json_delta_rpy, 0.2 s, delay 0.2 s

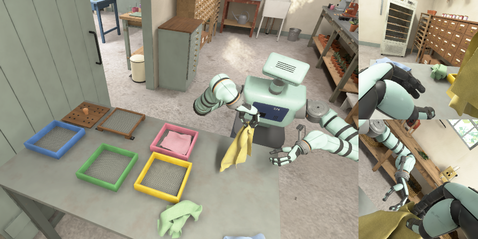R 551 -126 339, -1 18 -98, -13 98 18, 0, tips 14 33 103, 17 45 105, 3 46 104. L 513 16 174, 0 -88 -48, -100 0 0, 25, tips 13 -20 105, 18 -58 106, 3 -58 105. Base. Camera 1230 -202 858, -74 -22 -63, -32 95 4

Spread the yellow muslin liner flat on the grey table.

{"left": {"position": {"x": 0.3, "y": 0.8, "z": 0.5}}}
